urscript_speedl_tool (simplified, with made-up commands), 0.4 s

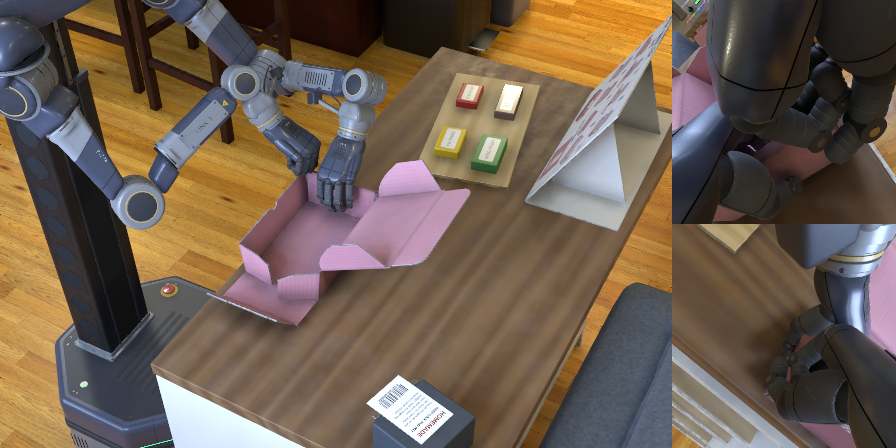R -119 1263 1527, -2 100 1, 93 2 -37, 0, tips 35 65 102, 20 42 64, 5 40 64, -10 38 59, -22 38 55. L -55 1296 1481, 1 100 0, 49 0 87, 10, tips 16 -35 123, 22 -60 125, 4 -60 125, -12 -60 121, -27 -58 109. Base. Camera 1320, -3 68 74, 100 4 0

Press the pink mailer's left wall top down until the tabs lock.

right: speedl(in_tool([0.000, 0.000, 0.000, 0.00, 0.00, 0.00]), a=5)
right: rq_move(253)
right: set_thumb([0.000, 0.000, 0.000])
right: set_index([0.000, 0.000, 0.000])
right: set_middle([0.001, 0.000, -0.003])
right: set_ring([0.000, 0.000, 0.000])
right: set_little([0.000, 0.000, 0.000])
left: speedl(in_tool([-0.002, 0.001, 0.001, 0.00, 0.00, 0.00]), a=5)
left: rq_move(255)
left: set_thumb([0.000, -0.003, 0.000])
left: set_index([0.000, 0.000, 0.000])
left: set_middle([0.002, 0.003, -0.002])
left: set_ring([0.000, 0.000, 0.000])
left: set_little([0.000, 0.000, 0.000])
set_base([0.000, 0.000, 0.000])
